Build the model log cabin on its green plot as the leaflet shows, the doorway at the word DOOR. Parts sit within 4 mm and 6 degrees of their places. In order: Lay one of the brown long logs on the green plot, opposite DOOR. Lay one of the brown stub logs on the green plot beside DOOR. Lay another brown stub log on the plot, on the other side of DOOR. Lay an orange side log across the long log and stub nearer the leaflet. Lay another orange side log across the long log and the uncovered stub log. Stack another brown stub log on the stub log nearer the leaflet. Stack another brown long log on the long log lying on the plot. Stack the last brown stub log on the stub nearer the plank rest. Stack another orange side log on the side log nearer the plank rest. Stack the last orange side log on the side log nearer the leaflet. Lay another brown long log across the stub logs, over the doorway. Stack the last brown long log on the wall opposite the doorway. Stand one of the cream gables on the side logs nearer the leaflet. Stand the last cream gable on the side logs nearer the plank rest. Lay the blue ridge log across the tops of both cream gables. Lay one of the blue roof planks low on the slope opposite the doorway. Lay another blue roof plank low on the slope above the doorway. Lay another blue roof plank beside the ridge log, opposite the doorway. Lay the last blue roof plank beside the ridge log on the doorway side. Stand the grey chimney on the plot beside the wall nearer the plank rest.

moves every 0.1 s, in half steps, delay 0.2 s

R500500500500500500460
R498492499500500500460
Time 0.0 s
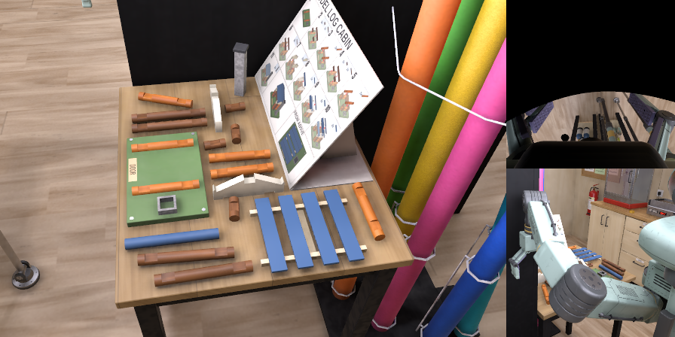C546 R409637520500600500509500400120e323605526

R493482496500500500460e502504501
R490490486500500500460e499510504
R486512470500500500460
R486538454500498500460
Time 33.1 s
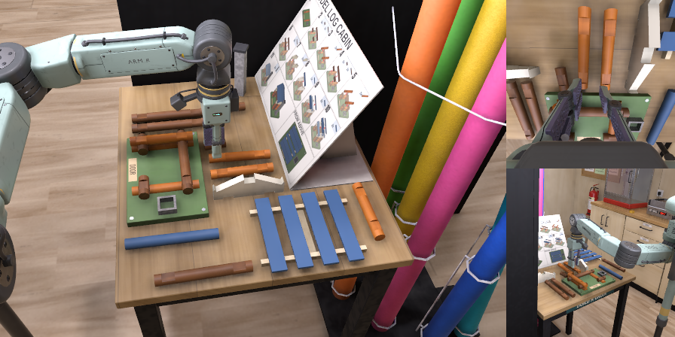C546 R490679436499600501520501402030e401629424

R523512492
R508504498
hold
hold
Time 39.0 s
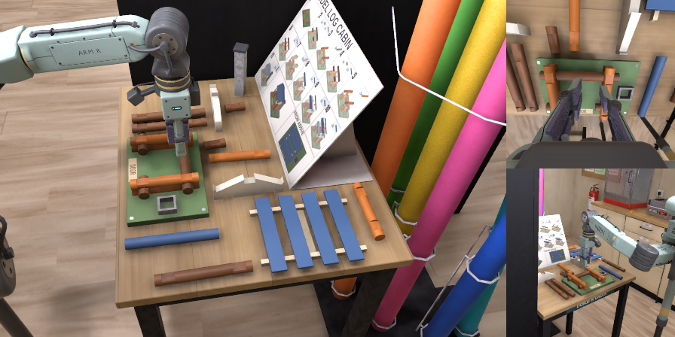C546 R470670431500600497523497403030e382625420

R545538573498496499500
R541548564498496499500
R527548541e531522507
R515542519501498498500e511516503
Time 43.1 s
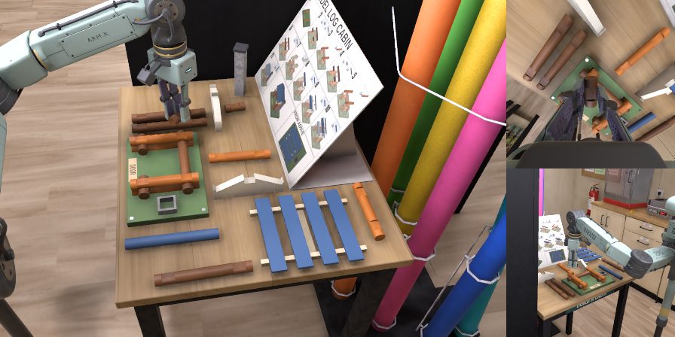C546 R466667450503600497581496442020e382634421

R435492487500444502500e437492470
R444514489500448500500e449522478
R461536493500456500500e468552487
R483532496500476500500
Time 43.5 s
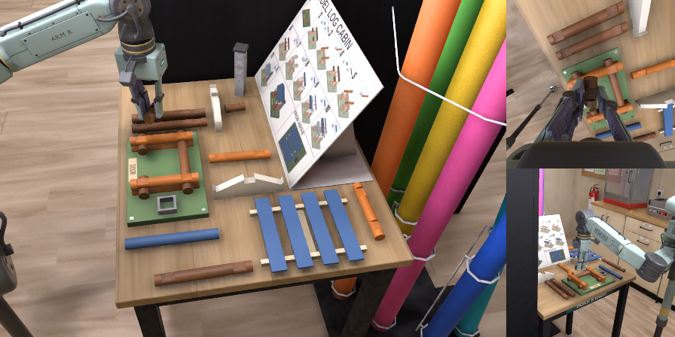C546 R450663447503600500599497486020e369632415

hold
hold
hold
hold
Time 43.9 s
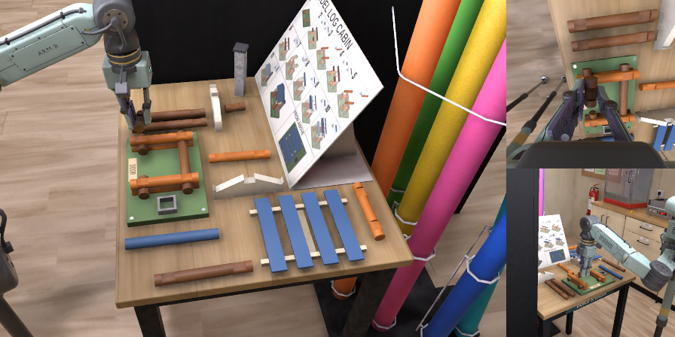C546 R445668446504600500600496507020e365639413

hold
R498500500500490500500e503520503
R494502500500480498500e502534501
R496510499
R498520500500494500500
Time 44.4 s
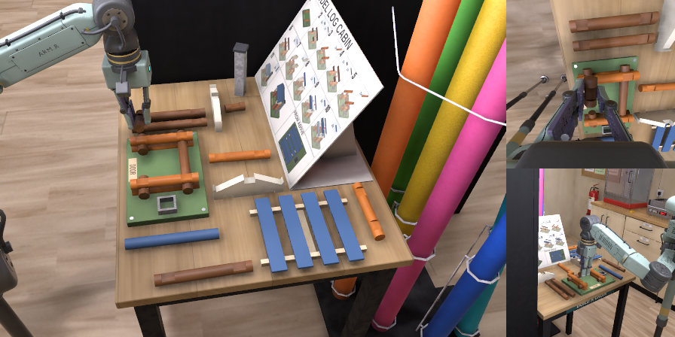C546 R445668446504600501599496511020e365640414

R500524500e504528501
R500524500e502534500
R500522500e502522500
R500520500e502516500
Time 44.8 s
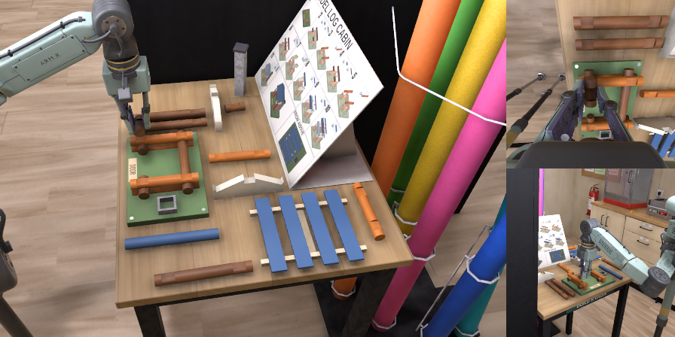C546 R444672446504600501599496516020e365646414

R500516500e506520500
R500514500e504524499
R500510500e500516498
R500506498500500500510e504508501
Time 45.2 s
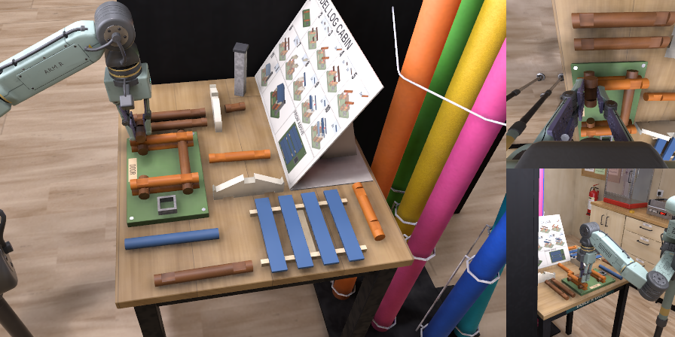C546 R444676446504600501599496516020e366651413

R500502500500500500504e500502500
hold
hold
hold
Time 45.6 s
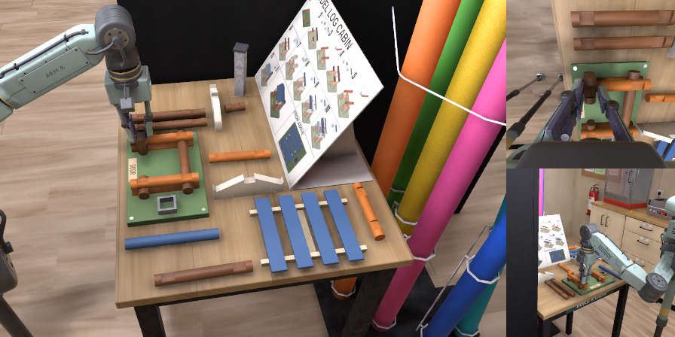C546 R444678446504600501599496516024e366654413

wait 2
R500482498500504500500e496474501
R502464491500508500500e494458501
R511456468500518502500e499452502
R523460443500528502505e505452505
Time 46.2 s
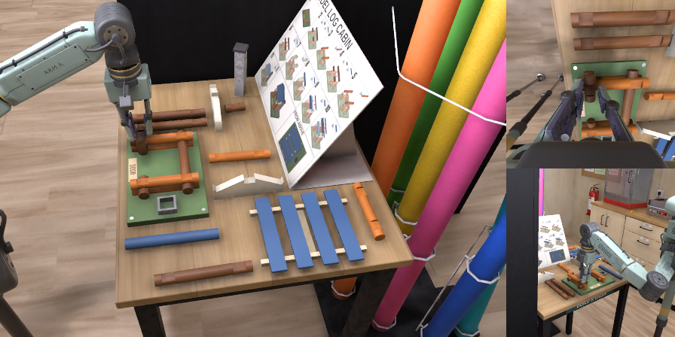C546 R444676446504600500599496515024e365651413

R534474421500538502500e500446502
R541488407500546502500e500430498
R542502405500552500500e500420494
R542508405500554500500e508414492
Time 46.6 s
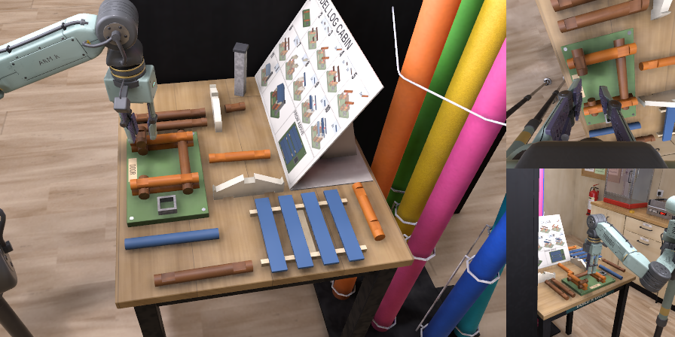C546 R450668433503600501600497491030e366641414

R542512403500558500500e518432498
R542514405500560502500e538470513
R544516404498562500500e551498524
R546516402498562500500
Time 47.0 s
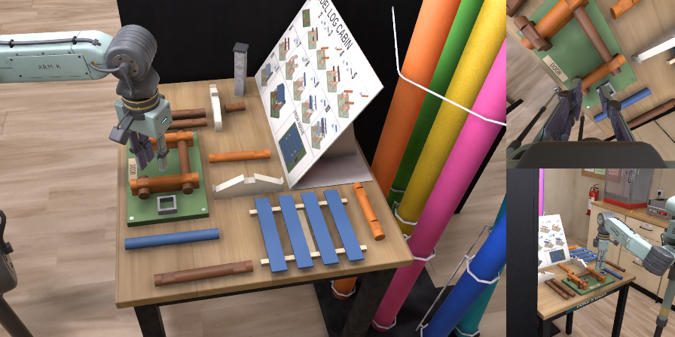C546 R459670412502600501588499453029e368624413

R544516404498560500500
R542516405500558500500
R543516407500554500500e586498522
R543516407499550502500
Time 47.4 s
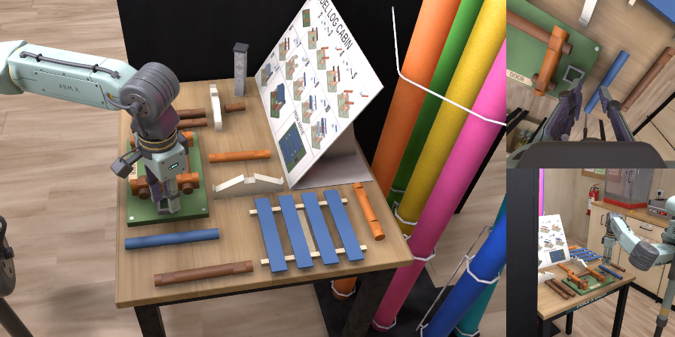C546 R469673392501600500558500419030e381624419

R541518407499546502500
R538518414498540500500
R530516437498528499500
R520516456498518500500e551498500
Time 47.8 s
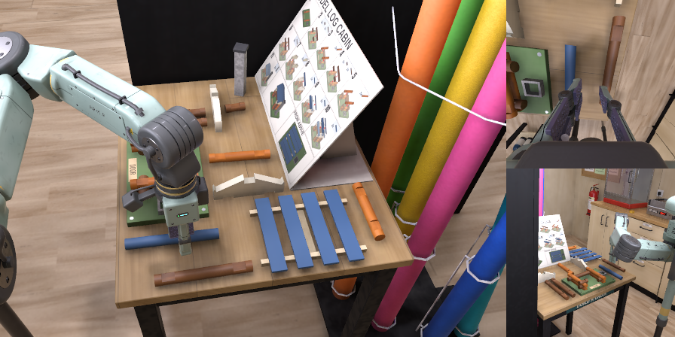C546 R477677372499600501526501403030e402624423

R509510477500508500500
R504502493
hold
hold
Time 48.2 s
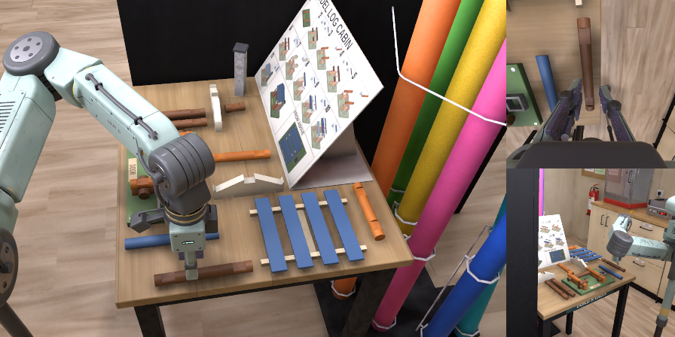C546 R481680364499600500514500401030e414623424

hold
hold
R510504506500498500500
R519506510500496500500
R518512508500494498500
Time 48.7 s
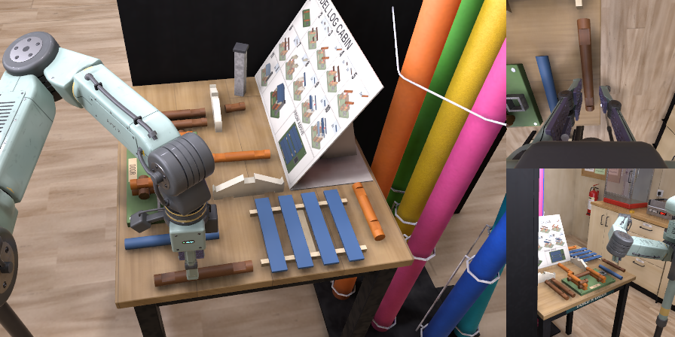C546 R481680364500600500515500401030e414623424

R512518505500494498500
R505526503
R502532501
R500532500
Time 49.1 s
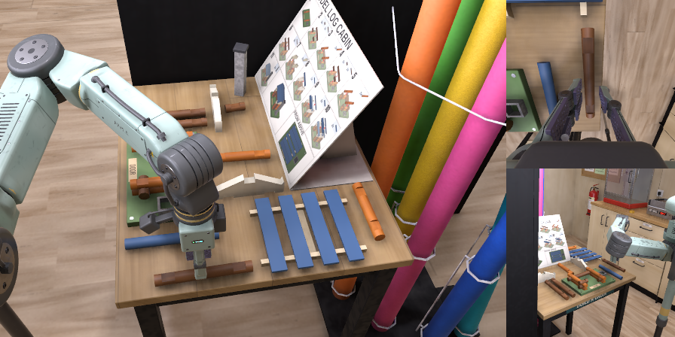C546 R485682366500600500518500402030e415625424

R498528499
R500518500
R500506500
hold
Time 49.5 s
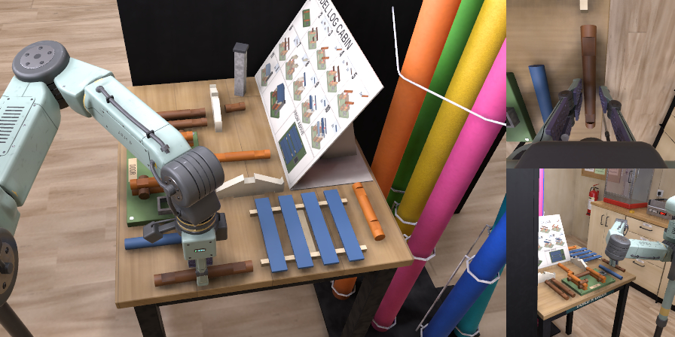C546 R485689366500600500519500402030e416628424

hold
R500500500500500500471
hold
hold
hold
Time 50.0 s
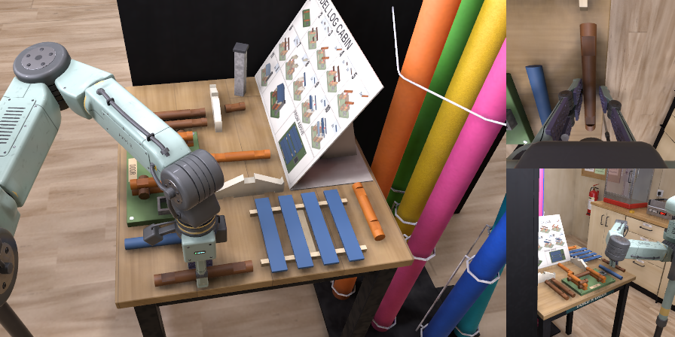C546 R485689366500600500519500402029e416629424

hold
hold
hold
hold
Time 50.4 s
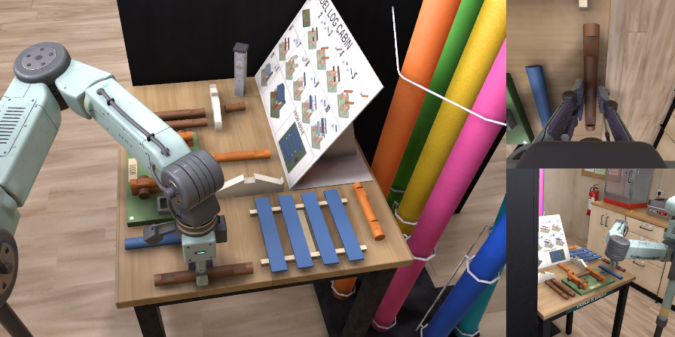C546 R485689366500600500519500402021e416629424

R500496500
R500482502500496500500
R498464509500490500500
R493450531500476500500e466468496
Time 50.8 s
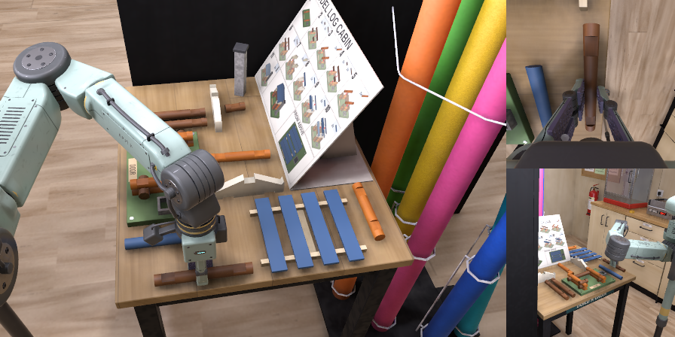C546 R485689366500600500519500402020e416629424

R487446557500462500500
R483452579500448500500
R480464585500442502500
R483476587500440502500e435480489
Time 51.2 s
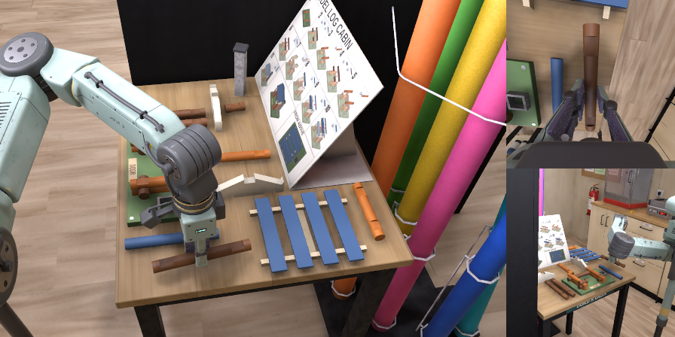C546 R483680372501600500535500406020e409623424

R483480587500440502500e441480488
R480486585500440500500e447486486
R482488583502440500500e453488487
R482490585502438500500e459484485
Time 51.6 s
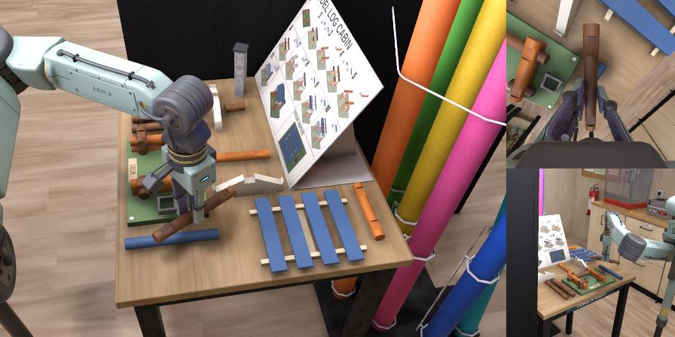C546 R479673390500600499571500430020e395620422

R480490585502440501500
R480492592502438501500
R480494594502440500500
R479500590500446500500e477494491
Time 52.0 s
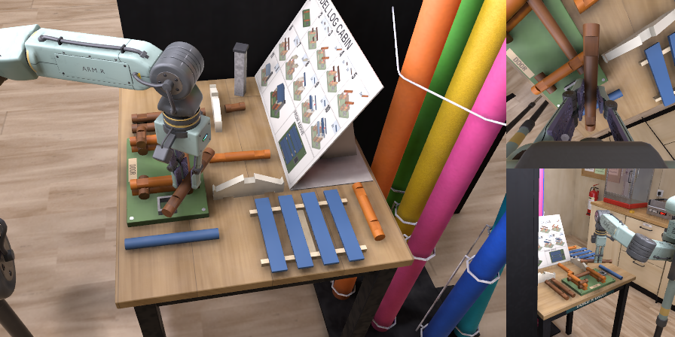C546 R475671408500600500595500468020e386617419

R482506583500454500500e484496494
R486516561502468500500
R492522535502482500500
R497516513
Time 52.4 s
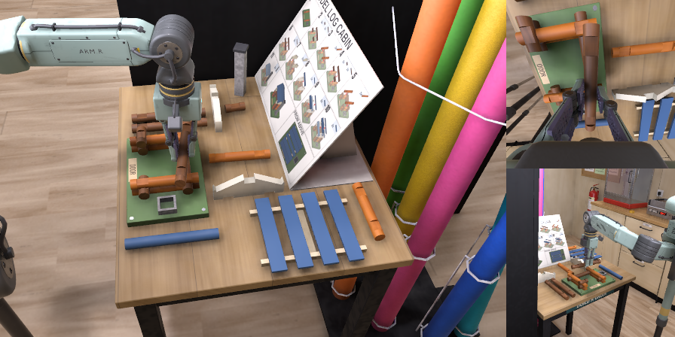C546 R471671427500600499600500508020e381616417

hold
hold
hold
R500504502502496500500
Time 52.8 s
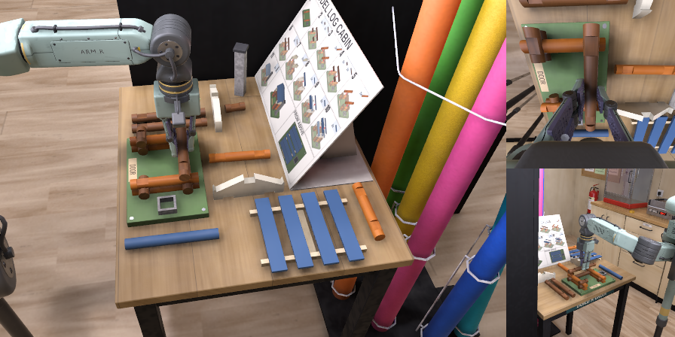C546 R469674432500600500599500516020e380618417

R501508504502494500500
R501510504
R500510500
R500512500
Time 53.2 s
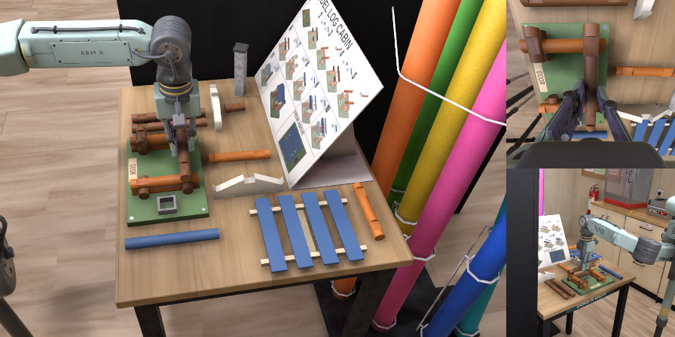C546 R470675433500600501598500518020e380618417

R500512500
R500512500
R500512500
R500508500
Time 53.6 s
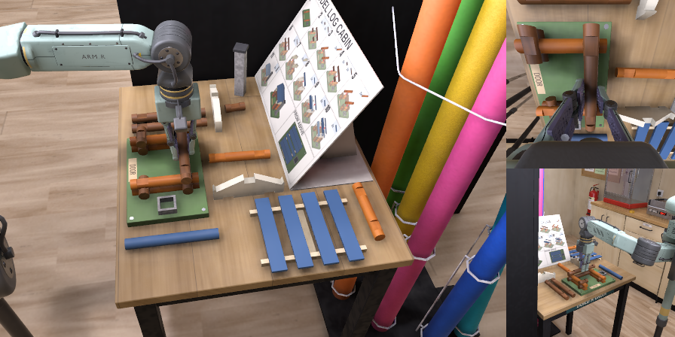C546 R470677433500600501598500518020e380619418

R500504500500500498510
R500500500500500498507
hold
hold
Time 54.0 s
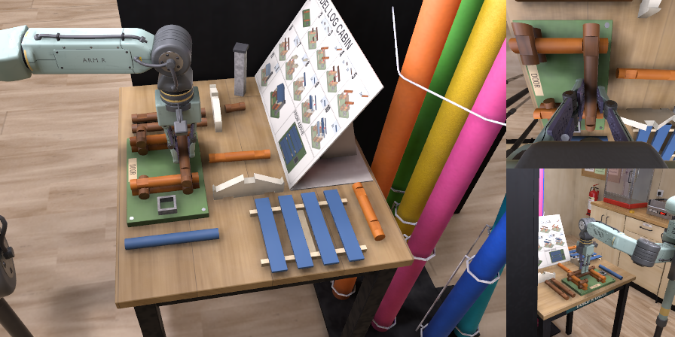C546 R470679433500600501598500518020e380621418

hold
hold
R500482500500496500500
R503462503500488502500e505472495
R512448522500474502500e519460495
